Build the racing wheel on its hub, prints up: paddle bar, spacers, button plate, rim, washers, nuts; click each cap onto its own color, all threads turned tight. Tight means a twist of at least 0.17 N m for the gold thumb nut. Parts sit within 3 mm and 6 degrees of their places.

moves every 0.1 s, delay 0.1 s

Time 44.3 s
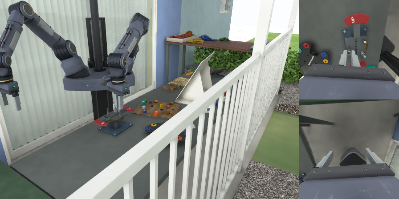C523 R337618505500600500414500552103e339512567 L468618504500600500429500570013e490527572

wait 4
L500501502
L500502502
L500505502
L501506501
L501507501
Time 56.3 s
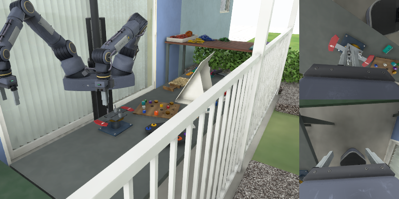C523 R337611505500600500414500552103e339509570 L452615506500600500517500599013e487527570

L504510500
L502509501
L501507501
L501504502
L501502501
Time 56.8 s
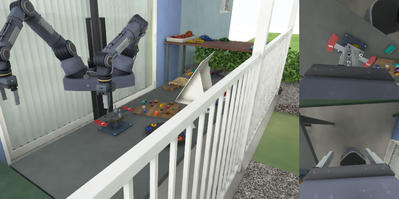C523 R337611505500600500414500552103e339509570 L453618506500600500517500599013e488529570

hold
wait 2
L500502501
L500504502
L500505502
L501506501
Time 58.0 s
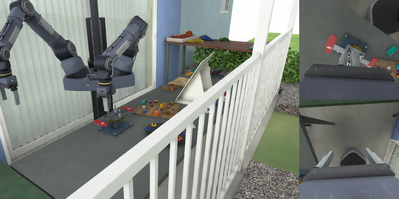C523 R337611505500600500414500552103e339509570 L452622506500600500517500599013e487531568

L501506501
L500506501
L500506501
L500506501
L501506501
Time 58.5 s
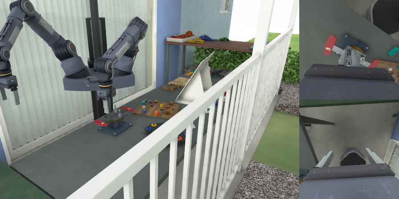C523 R337611505500600500414500552103e339509570 L452625506500600500517500599013e487532568

L501506501
L501506501
L500506501
L500506501e502505498
L501506501
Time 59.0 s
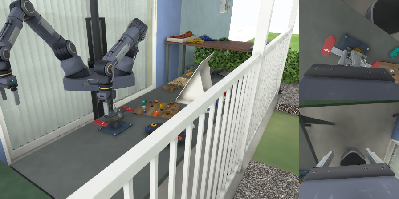C523 R337611505500600500414500552103e339509570 L452628506500600500517500599013e487534567

L501506502
L501506502
L501501501
hold
hold
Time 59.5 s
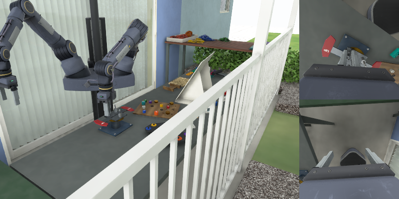C523 R337611505500600500414500552103e339509570 L452628506500600500517500599013e488534567

hold
hold
hold
L501501501500500500510
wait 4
L500500502
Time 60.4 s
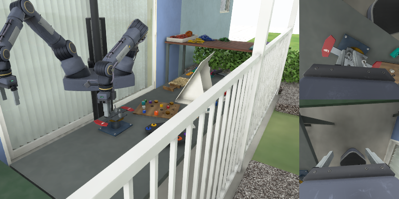C523 R337611505500600500414500552103e339509570 L453628506500600500517500599023e488534567

L500499502
L500495501
L501489501
L501477501
L502466502500499500500
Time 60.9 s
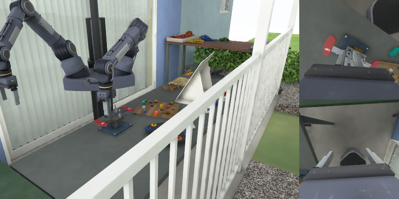C523 R337611505500600500414500552103e339509570 L453622506500600500517500599023e488532568

L507460506500496500500
L515460512500492500540
L525464519500488500540
L532466524500484500540
L536467528500481500540
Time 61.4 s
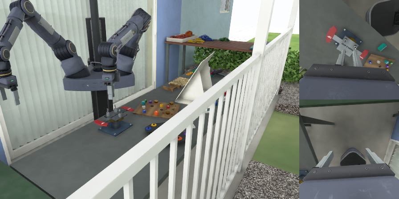C523 R337611505500600500414500552103e339509570 L461604513500600499501501600027e494518579

L538467529500481500540
L537469528501481500540
L537469528501481500540
L536468528501481500529
L537467529500481500500
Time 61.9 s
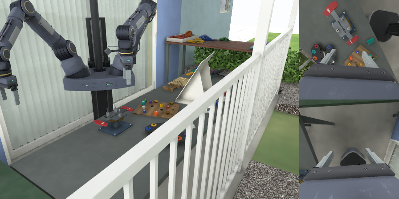C523 R337611505500600500414500552103e339509570 L482585529500600500464500593099e501505599

L537467529500481500500
L536469528500482500500
L535469527500482500500
L533472525501483500500
L525479519501487500500
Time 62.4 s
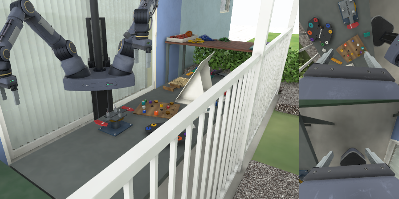C523 R337611505500600500414500552103e339509570 L499569542500600500436500577099e503498618

L517486513500492500500
L508494507500496500500
hold
hold
hold
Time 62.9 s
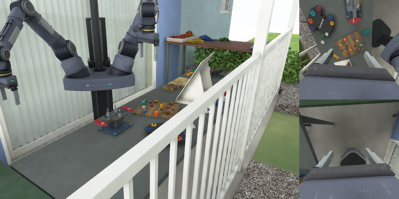C523 R337611505500600500414500552103e339509570 L502567544500600500432500574099e502496622

hold
hold
hold
L499501501
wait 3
B501501502
B503506510
B507513521
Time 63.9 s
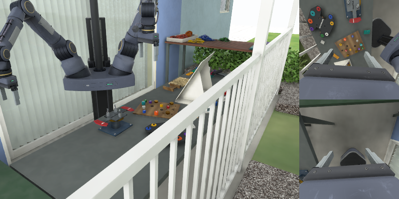C523 R340611503501600500414501550103e341509569 L504567545500600500431500573099e503496622

B511521534
B515528546
B518534556
B521540565
B522544571
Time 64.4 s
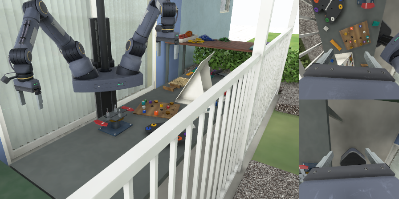C523 R380611489500600500407500536103e371509553 L535567557500600500421500561099e522497634

B524548579
B525550583
B525550582
B525550581
B524550581
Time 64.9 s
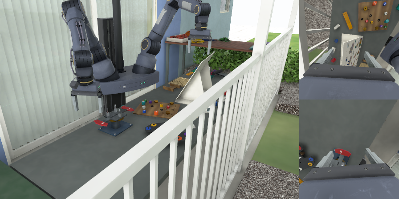C523 R452611480500600500400500508103e425509540 L582567589500600500407500536099e548496659

B523547576
B521542569
B520537562
B516531551
B513524540
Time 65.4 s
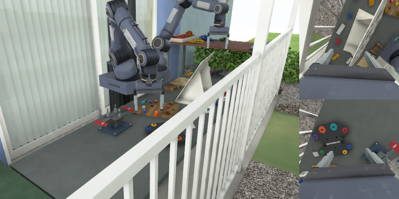C523 R513611489500600500401500484103e472509540 L613567626500600500401500513099e563496685

B509517528
B505509516
hold
hold
hold
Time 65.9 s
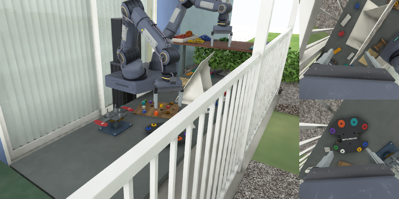C523 R525611493500600500402500479103e483509542 L618567635500600500400500508099e566496692

hold
hold
hold
hold
R500506499 L503501507500498500500
R500513497500499500500 L508501514500495500500
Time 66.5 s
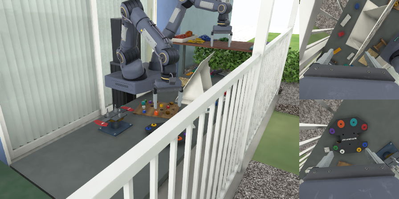C523 R525612492500600500402500479103e483509542 L620567636500600500400500506099e566496692

R500524494 L515502526500491500500
R501532491500498500500 L521503537500488500500
R501535491 L527503545500485500500
R501531493 L529503548500484500500
R500522496499499500500 L529503548500483500500
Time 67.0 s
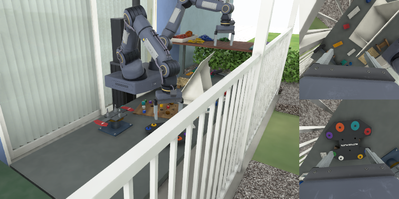C523 R526627488500600501403500477103e488518535 L632568656500600500402500482099e565497695

R499512498 L528504548500484500500
R499505500 L527507546500485499500
L526512544500485499500
L523522539500486500500
L520533534500488500500
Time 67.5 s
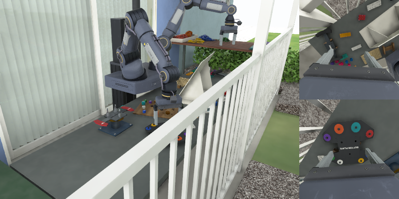C523 R526629488500600500403500476103e489520534 L644573676500600499409500459099e570500698

L517541529501490500500
L515545528501491499500
L515546526500492499500
L515547527500491500500
L515547526500491500500
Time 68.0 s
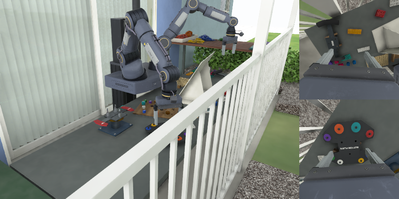C523 R526629488500600500403500476103e488519534 L652595690500600500417500444099e580508699

L515546526500491500500
L514544525500491499500
L513540523500492499500
L510531518500494499500
L506520512500496500500
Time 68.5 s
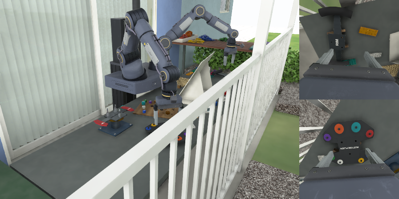C523 R526629488500600500403500476103e488519534 L660617703500600500426500433099e591519702

L502509505
hold
L500500500
hold
hold
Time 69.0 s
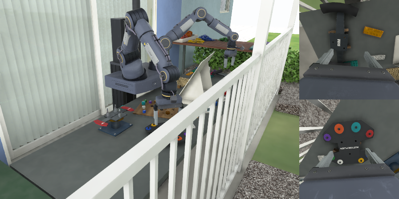C523 R526629488500600500403500476103e488519534 L661618704500600500427500432099e593521702

hold
hold
R499501500
R499501499 L498500499
hold
L499500500
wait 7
R499505501
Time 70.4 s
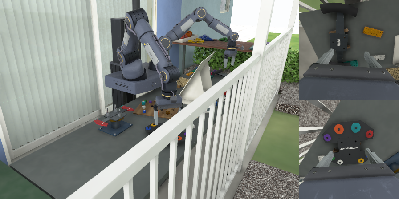C523 R526629488500600500403500476103e489520533 L660618703500600500427500432099e592521702

R499511501
R498519501
R499524500
R499525500
R499522500
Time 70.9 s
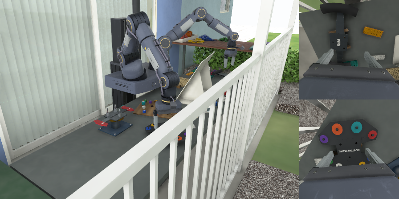C523 R526638488500600500403500476103e491524531 L660618703500600500427500432099e592521702

R499514500
R499508500
hold
hold
hold
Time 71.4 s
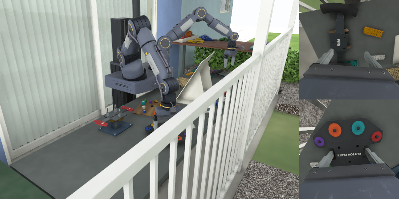C523 R526642488500600500403500476103e492527529 L660618703500600500427500432099e592521702

R500500501500500499460
R500500500500500499460
R499501500500500500460
hold
R499501501500500500460
R499500500500500500490
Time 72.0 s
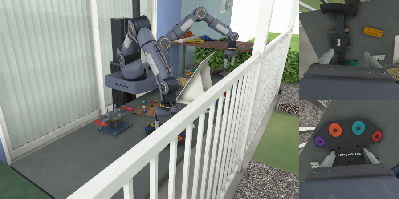C523 R526642488500600500403500476088e492527529 L660618703500600500427500432099e592521702

R499499500500500500490
R500494500500500500490
R499487501500501500500
R496474501500503500500
R491462499500506500500
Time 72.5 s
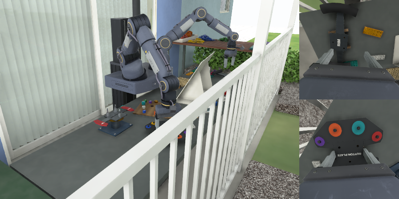C523 R525637488500600500403500478087e490523531 L660618703500600500427500432099e592521702

R485454498500511499500
R478452498500517500500
R470457498500522500500
R466466497500526500500
R460479496500530500500
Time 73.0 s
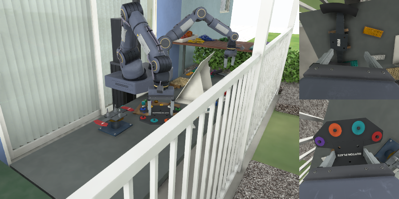C523 R514615487500600500400501510087e481510541 L660618703500600500427500432099e592521702

R457490496500534500500
R454497496500536500500
R453499496500536500500
R453499495500536500500
R453499496500536500500
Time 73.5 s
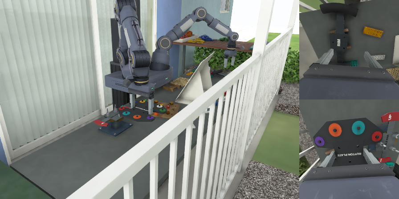C523 R491612484500600500425501566087e474506544 L660618703500600500427500432099e593521702

R452499496500536500500
R452499496500537500500e487499501
R452499496500537500500
R454499496500535500500
R454499496500535500500
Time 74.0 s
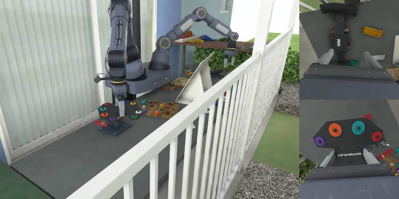C523 R468611482500600500480500598087e469506544 L660618703500600500427500432099e593521702

R452499495500537501500
R453499496500536501500
R453499496499536500500
R460502497499531500500
R467505497500525500500
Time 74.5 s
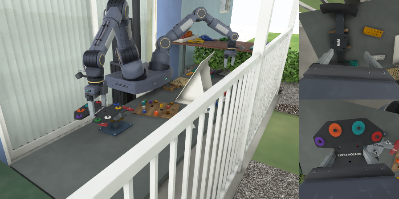C523 R444611479500600499542501591087e465509541 L660618703500600500427500432099e593521702

R481507499500515500500
R489507500500508500500
R496504500
hold
hold
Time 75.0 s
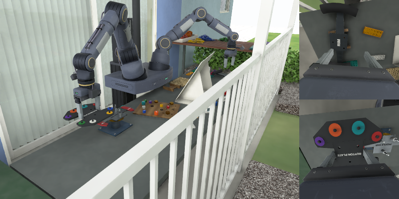C523 R439614478500600500555500584087e464512538 L660618703500600500427500432099e593521702

R500500501500500500500
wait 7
R506500509
R514500520
R524500534
R530500543
